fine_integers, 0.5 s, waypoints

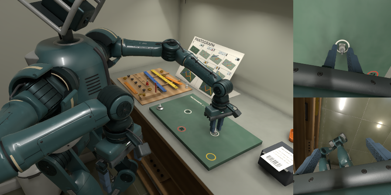R 311 -312 231, -1 0 -100, -38 -92 0, 110. L 583 136 48, 0 0 -100, -85 -53 0, 25. Base. Camera 466 -663 676, -20 83 -52, 97 22 -3
31131,-31248,23064,30800,-6144,-96,11000,58342,13564,4813,-27470,15216,32,2471,0,0,0

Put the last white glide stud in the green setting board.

31103,-31247,23076,30801,-6145,-89,11000,54907,23358,8619,-29610,10553,57,2471,-7,-8,1
